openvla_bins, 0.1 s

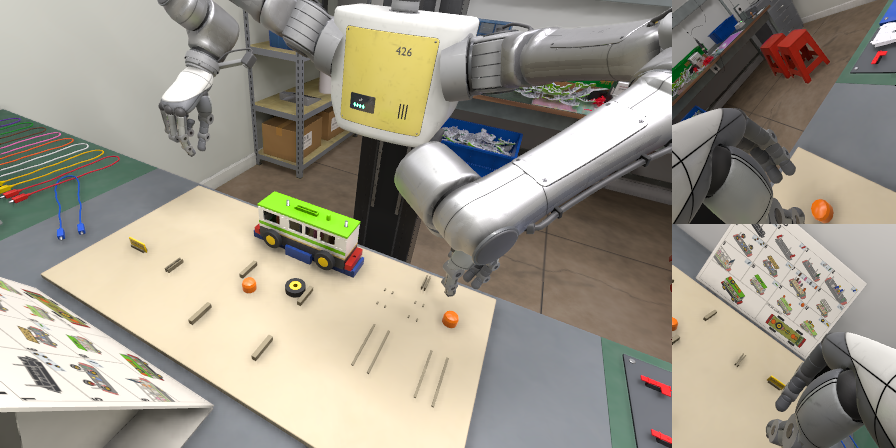R -287 -158 725, -7 80 59, -47 50 -73, 3, tips 16 37 134, 17 65 135, 7 47 80, -11 44 71. L 203 95 564, -6 80 60, -84 28 -46, 33, tips 15 -26 134, 25 -75 135, 7 -76 135, -11 -43 71. Base. Camera 505, 6 -80 -59

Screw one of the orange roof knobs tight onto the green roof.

128 128 128 128 128 128 7 128 128 128 128 128 128 128 128 128 128 128 128 127 136 134 128 128 128 89 128 128 127 128 128 128 128 127 128 128 129 128 128 128 128
